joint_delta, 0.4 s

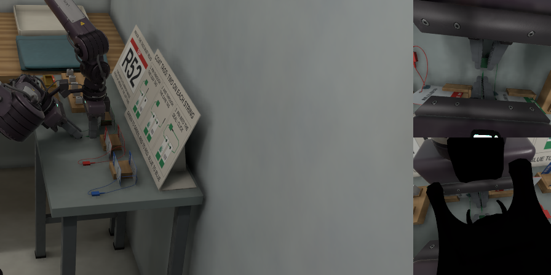R joints 49 20 -97 97 -6 -77 103, 477 33 17, 71 0 -71, 0 -100 0, 13. L joints 89 5 -124 69 -57 10 -22, 523 33 12, 1 0 -100, -1 100 0, 3. Torso joints 720. Base. Camera 200 -1716 1050, 32 81 -50, 95 -30 12

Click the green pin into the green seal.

R499500500499499502500487 L501504502510500495505502 B500500500
